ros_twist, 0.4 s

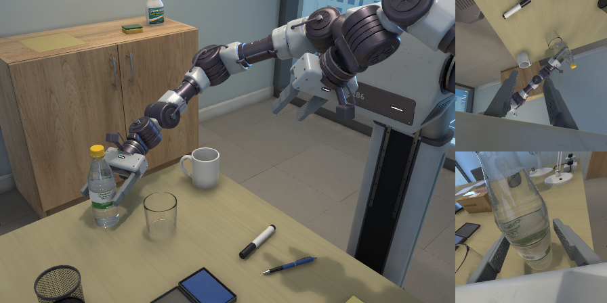R 686 -377 824, 86 41 -32, 43 -90 0, 82. L 430 -33 1102, 5 -61 -79, 84 -40 37, 48. Camera 1041 453 1458, -59 -63 -50, -74 67 3

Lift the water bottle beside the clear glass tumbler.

right_twist: {linear: {x: 0.000, y: 0.001, z: -0.001}, angular: {x: 0.00, y: 0.00, z: 0.00}}
right_gripper: {position: 0.057}
left_twist: {linear: {x: 0.000, y: 0.000, z: 0.000}, angular: {x: 0.00, y: 0.00, z: 0.00}}
left_gripper: {position: 0.048}
